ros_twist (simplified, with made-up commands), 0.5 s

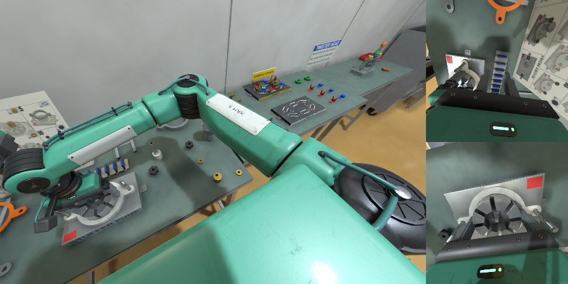R 423 217 58, 1 -1 -100, 1 100 -1, 98. L 547 340 161, 0 0 -100, 100 -2 0, 32. Base. Camera 124 -33 526, 56 -31 -77, -48 -88 0

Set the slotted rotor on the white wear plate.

right_twist: {linear: {x: 0.000, y: 0.001, z: -0.010}, angular: {x: -0.01, y: -0.01, z: 0.00}}
right_gripper: {position: 0.110}
left_twist: {linear: {x: 0.000, y: 0.000, z: 0.000}, angular: {x: 0.00, y: 0.00, z: 0.00}}
left_gripper: {position: 0.032}
cmd_vel: {linear: {x: 0.000, y: 0.000}, angular: {z: 0.000}}
